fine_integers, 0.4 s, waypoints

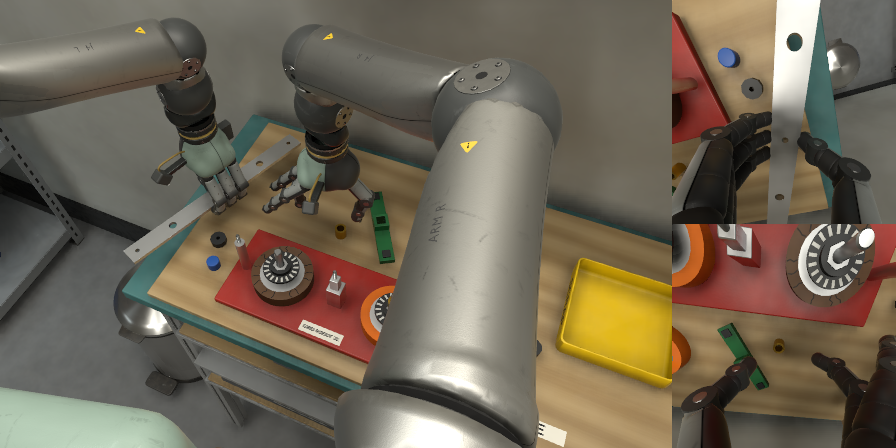R 621 -110 99, 2 0 -100, 6 100 0, 63, tips 0 -41 145, 23 101 131, 0 39 147, -23 101 131. L 653 96 71, -1 0 -100, 59 81 -1, 26, tips 0 23 145, 23 -20 147, 0 -20 146, -23 -20 146. Base. Camera 80 -229 838, 57 12 -82, 16 -99 -4
62074,-11022,9938,968,31251,24,6253,0,-4092,14505,2303,10052,13085,0,3931,14666,-2303,10108,13064,65286,9611,7149,-9698,-29770,31,2588,0,2350,14479,2303,-2008,14657,0,-2009,14598,-2303,-2023,14603,0,0,0

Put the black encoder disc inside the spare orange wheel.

56303,-7194,14807,-11160,29320,64,7425,0,-4687,14509,2303,10260,12924,0,4531,14666,-2303,10335,12837,65244,9633,7185,-9697,-29772,37,1120,0,-213,13442,2303,-390,14069,0,-519,14022,-2303,-542,14067,4,5,4
